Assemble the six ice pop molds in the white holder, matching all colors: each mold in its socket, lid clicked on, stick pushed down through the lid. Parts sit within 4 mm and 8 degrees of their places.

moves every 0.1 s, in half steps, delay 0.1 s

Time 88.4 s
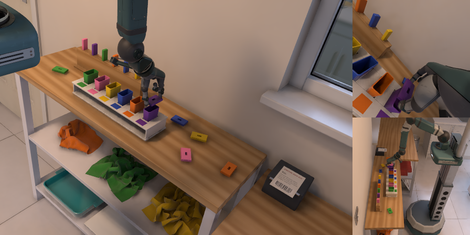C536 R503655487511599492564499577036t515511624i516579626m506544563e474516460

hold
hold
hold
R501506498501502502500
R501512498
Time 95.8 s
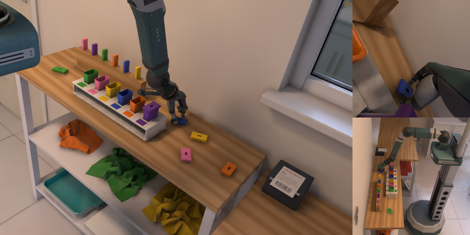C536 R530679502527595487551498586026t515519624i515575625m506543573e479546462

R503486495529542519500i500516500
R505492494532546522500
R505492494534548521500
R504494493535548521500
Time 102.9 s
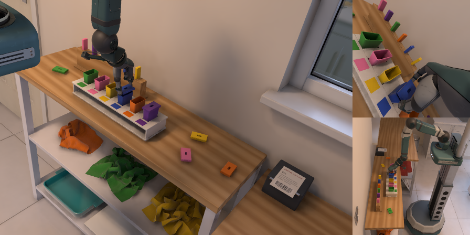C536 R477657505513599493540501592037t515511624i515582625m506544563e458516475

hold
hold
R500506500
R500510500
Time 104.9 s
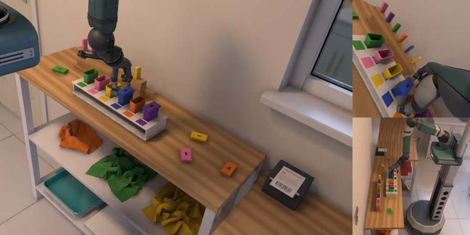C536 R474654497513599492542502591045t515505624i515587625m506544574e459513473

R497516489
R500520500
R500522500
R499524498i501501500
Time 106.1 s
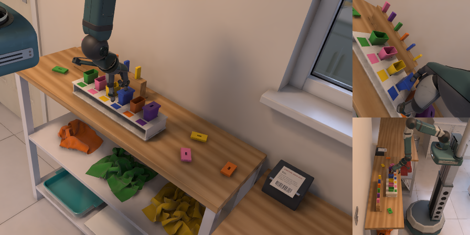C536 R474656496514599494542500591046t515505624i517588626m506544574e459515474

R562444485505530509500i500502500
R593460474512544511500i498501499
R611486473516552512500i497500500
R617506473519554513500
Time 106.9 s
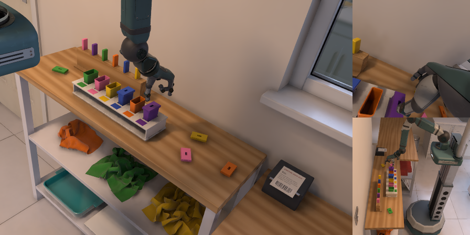C536 R516653487498598518592495538047t515505624i515590626m506544574e477515455

R609538467528552508500
R605544468528548508500
R602554469525544507500
R589566471523538506500
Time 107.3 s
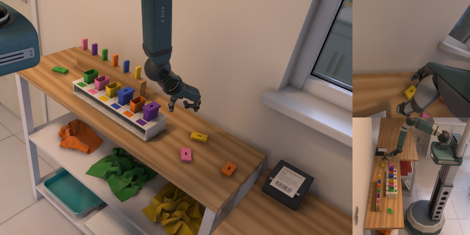C536 R535661483500594534600497508047t515505624i515590626m506544574e486529448

R576576475522532504500
R553576482517524501500
R528566489513516500500
R510544493506508500500
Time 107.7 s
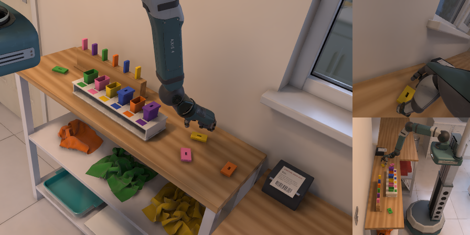C536 R547677480505589546599500488047t515505624i515590626m506544574e489547445

R503520495
hold
R499502498
hold
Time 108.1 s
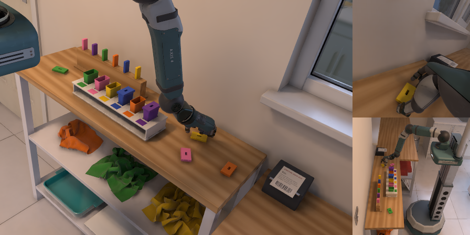C536 R547678480506589546599500488047t515505624i515590626m506544574e489550444

R500506500
R500514500
R500518500t500504500i500498500
R500516500
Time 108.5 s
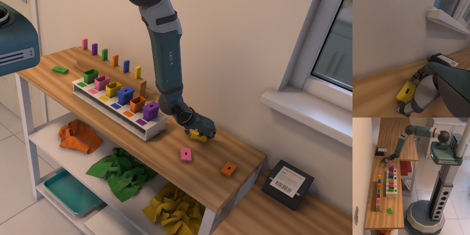C536 R548680480506589546599500488047t515505624i515590626m506544574e489552444

R498510501t500504500i500497500
R500506500t500504500i500497500
Rt500504500
Ri500497500
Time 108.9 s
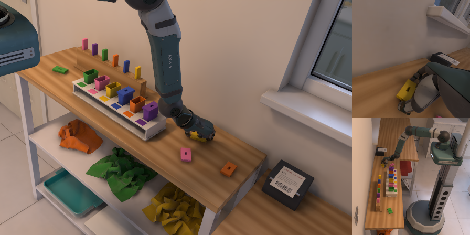C536 R547682480506589546599500488040t515510624i515586626m506544574e489554444

Rt500503500
Rt500503500i500497500
Rt500503500i500497500
Rt501499500i500501500
Rt501502500i500499500m500500498
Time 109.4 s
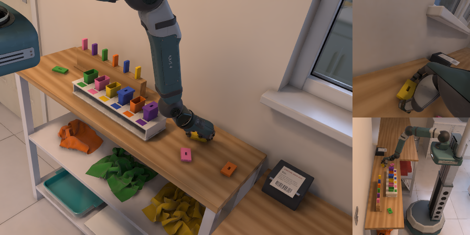C536 R547682480506589546599500488037t515512624i515584626m506544574e489554444

R501500502494494500500m500500497
R501500504484484501500i500498500m500500497
R502498506471472502500i500497500m500500497
R502498506465462500500
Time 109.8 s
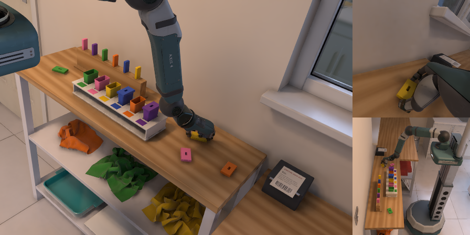C536 R547682480502592539600500495036t516513624i515584626m506544571e489552445

R502498506463458496500t499502500
R500500506465456496500m500500499
R500500506469458495500
R500500506475464493500t500503500
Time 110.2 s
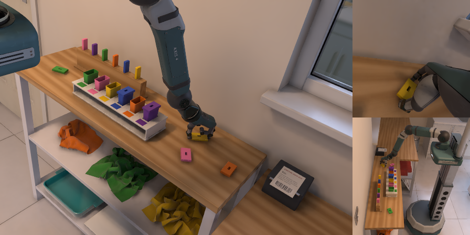C536 R548682480497599511596500529036t515513625i515584626m506544569e488551446

R499498504484474494500t500501500i500499500
Rt501500500i501500500
R501496502498496499500t500498500i500502500
R500498500t500497500i500503500
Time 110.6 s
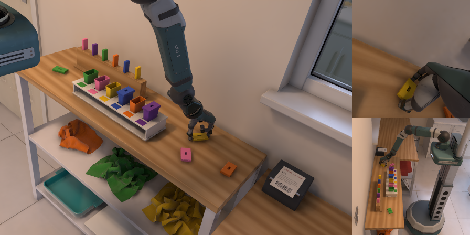C536 R548682480499600503592500540037t515513625i515585626m506544569e488550446

hold
Rt500496500i499500500m500500502
Ri500499500m500500503
Rt500504500i500497500m500500505
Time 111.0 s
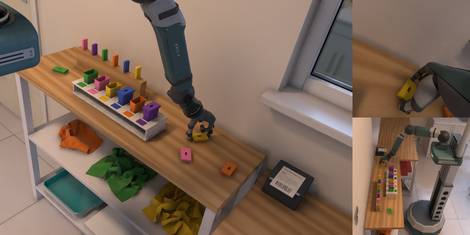C536 R548682480499600503592500540042t515509625i515586626m506544571e488550446

R502500501t500504500
Rt500504500i500497500
R502500499t500503500i500496500
Rt500503500
Rt500501500i500499500
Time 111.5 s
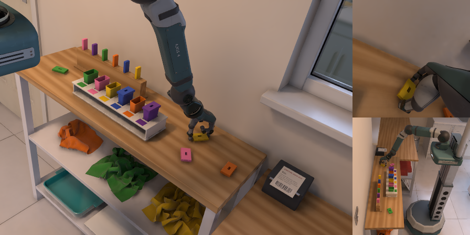C536 R548682480499600503592500540036t515512625i515583626m506544574e488551446

Rt501505500i501495500m500500498
R498484501t501509499i501491499m500500497
R494456502t501510499m500500497
R483428507500498500500t500511499i500490499m500500497
R465410515500496500500t500512499i501489499m500500497
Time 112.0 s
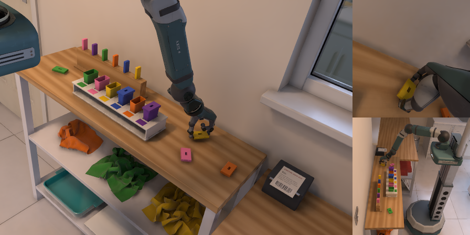C536 R547676481499600503592500540035t516513625i515582625m506544572e488542447

R443410526501492502500t500511499m500500497
R424422533501488502500m500500497
R411440537501486502500
R402452542501484502500m500500497
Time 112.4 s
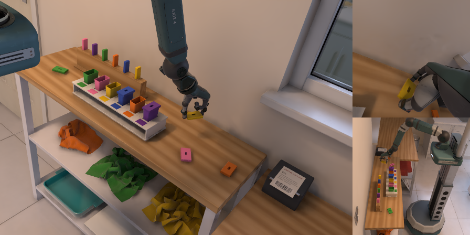C536 R535659486499600504589499546034t515514625i515582625m506544568e483523452

R397464546501482502500
R395472546500480500500m500500497
R393478547500478500500
R391482547501478502500
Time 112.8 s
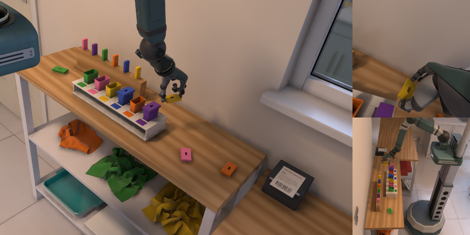C536 R514651494499600504582499558034t515514625i515582625m506544565e473513459

R391488547501478502500t501511499m500501498
R391492547501476502500
R392494549501476502500
R390500550501476502500
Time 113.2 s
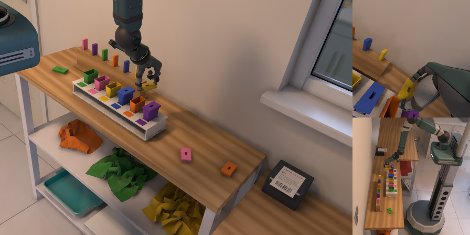C536 R491649503498600503571499570035t515514625i516582625m506545562e463509468

R393510547501476502500
R400520543501476502500
R421532534500480500500
R448538522500488500500
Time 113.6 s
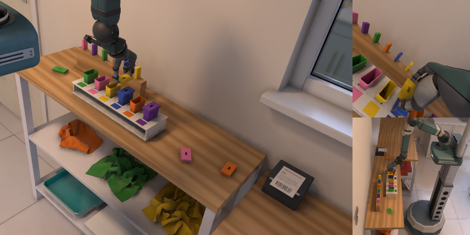C536 R471651512496600503558500581035t515514625i516582625m506545562e453512477

R472532512501494502500
R489516505
hold
hold
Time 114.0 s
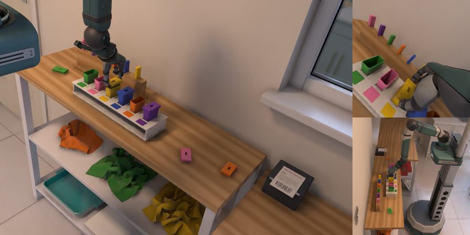C536 R466657514496600503555500584035t515514625i516582625m506545562e451516479

R500506500501502502500
R502510499
R502512499501502502500
R502512499t501508499i500492499
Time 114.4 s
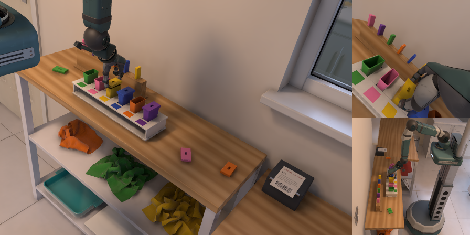C536 R466658514495600503556500583035t515514625i516582625m506545562e452518480

R500508500500500500500t500503500i500497500
R500500500t500499500i500501500
Rt500497500i500503500
Rt500496500i500504500
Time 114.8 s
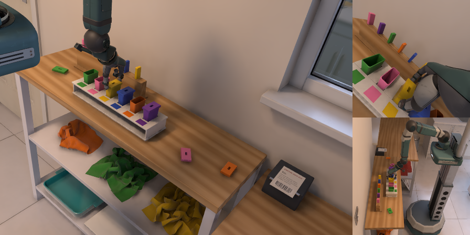C536 R466659514495600503556500583037t515512625i515583625m506545562e452519480

hold
Rt500497500m500499503
R500498500m500498507
R500484500m500499509
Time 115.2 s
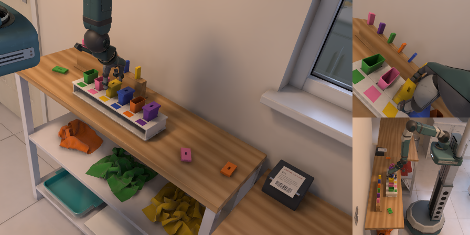C536 R466659514495600503556500583042t515508625i515586625m506544564e452519480

R498470494m500499507
R481476470m500500505
R464490448500498500500
R468504457m500501502
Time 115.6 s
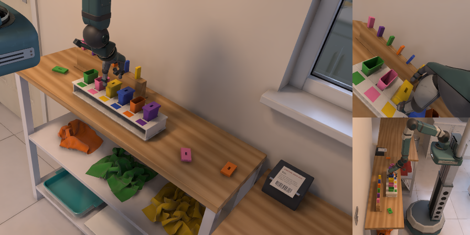C536 R463655510495600503556500583042t515508625i515586625m506543573e451514479

R488512483
R499520498
R500522500
R499524498
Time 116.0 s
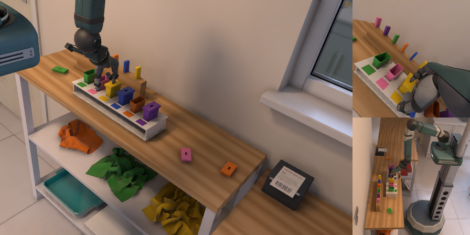C536 R461657507496600504555499583042t515508625i515586625m506544574e451517480

R499528498
hold
R499526498
hold
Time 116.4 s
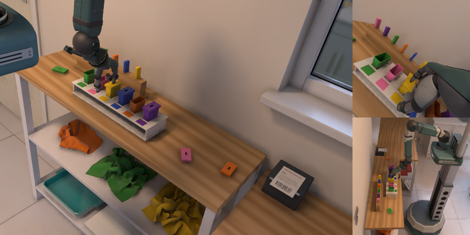C536 R461657507497600507555496583043t515508625i515587625m506544574e451518480

hold
R500498500i500500502
R495474506t500504500i500492502
R478458530495496506500i500494500
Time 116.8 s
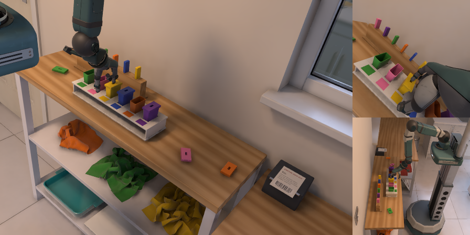C536 R460656507496600505555498583043t515508625i515587626m506544574e450515479

R450456550500490506500i500492499
R432478566502488506500t500503500i500497499
R429502578504488507500t500503500i500497500
R427520578505490509500t500503500
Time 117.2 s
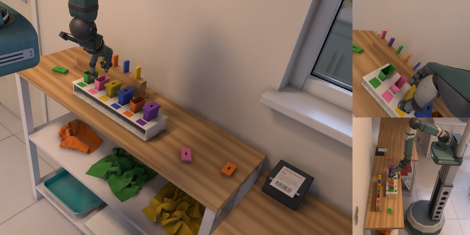C536 R448651519491599506548499588034t515513625i515578625m506544574e440511482

R427524578505490509500t500499500
R426528574505492509500t500503500i500495500m500500499
R426530574507494510500i500500499m500499500
R428534574507496510500t500504500i500497500m500500499
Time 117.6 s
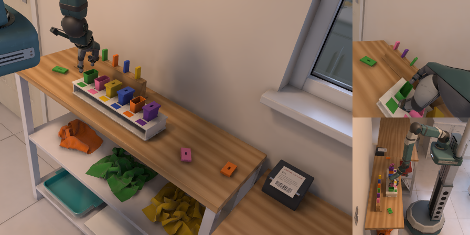C536 R435655533485599508544500590030t515514625i515575625m506544574e429519489

R430534573505496511500t500501500i500503500m500500501
R430536573505496511500
R430538573505498511500i500502500
R432540573505498509500
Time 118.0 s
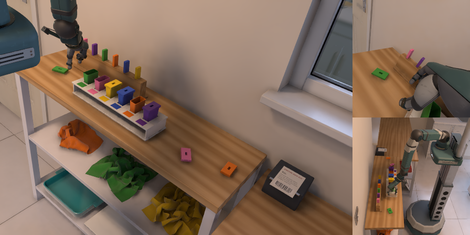C536 R420663549478597511541499591029t515516625i515577625m506544575e420530493

R433542570505498509500
R438546565504498507500
R448546555502498506500
R464542540501498504500
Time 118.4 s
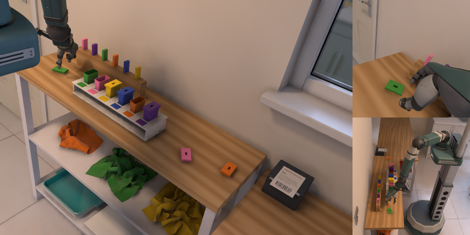C536 R407672563471595512540500592029t515516625i515577625m506544575e412544494

R478534523
R490520509502500501500
hold
hold
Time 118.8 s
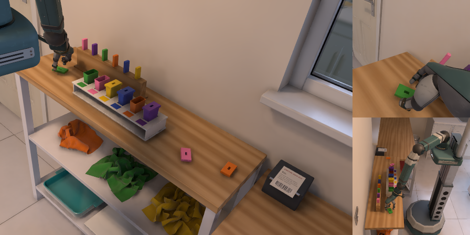C536 R402678568470594512539500592029t515516625i515577625m506544575e411550494

R502500499
hold
hold
R502508499
R502518499t500505500i500495500
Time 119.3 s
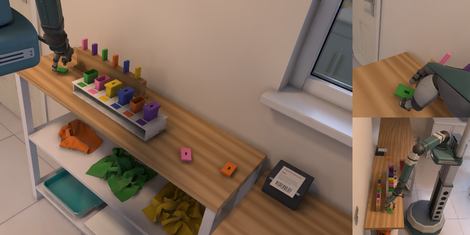C536 R402679568470594513539500592029t515516625i515577625m506544575e411551494

R502518499
R500514500t500505500i500495500
Rt500505500i500495500
R500504500t500505500i500495500
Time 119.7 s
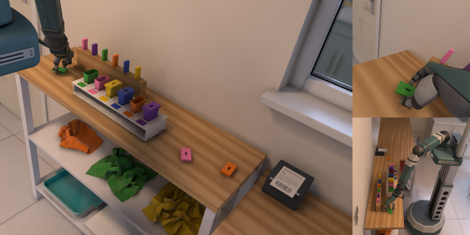C536 R403682568470594513539500592021t516522625i515572625m506544575e411554494

Rt500505500i500495500
Rt500501500i500499500
Rt499503499i500497499m500500498
Rm500500497
R500500500499498498500t500505499i500495499m500500497
R498500501497486489500m500500497
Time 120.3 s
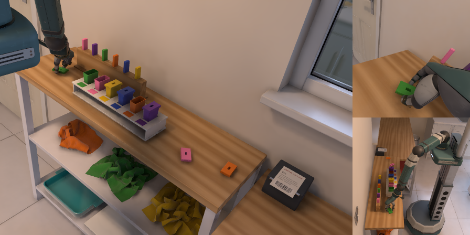C536 R403682568470595513539500592018t515524624i515569625m506544572e411554494

R497500503494472479500
R495500504491462469500
R495500504492454465500
R494500502495450464500
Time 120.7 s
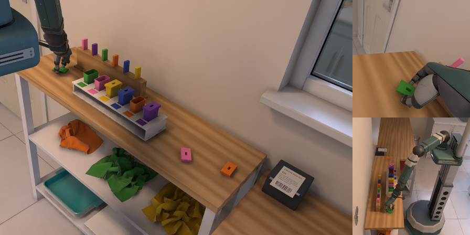C536 R402682568488599502514500599018t516524624i515569625m507544570e410554494

R494502500498450465500
R493502498502450464500
R493502498504450465500
R493502498508450464500
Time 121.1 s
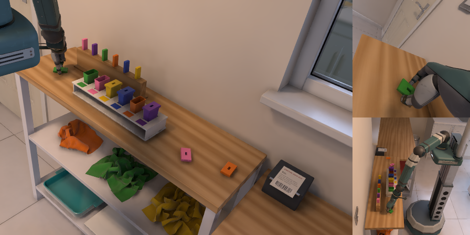C536 R402682568513599503478500597018t516524624i515569625m507544570e408554494

R493504496512452465500
R494504493516454464500
R496504493519456465500
R496504493520462469500
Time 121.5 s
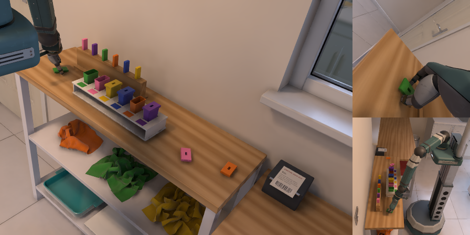C536 R402682567534591522446500584018t516524624i515569625m507544570e405554494

R496504495519470473500t500503500i501497500m500500499
R499502496512484484500t500501500i500499500
R499498498505494494500t500499500i500501500m500500501
Rt500497500i500503500m500500501
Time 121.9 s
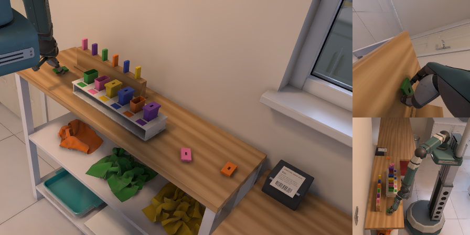C536 R401682567541584535435500576019t515523625i515571625m507544570e404555493

Rt500496500i500504500
hold
Rm500500502
R502498499501502502500m500500503
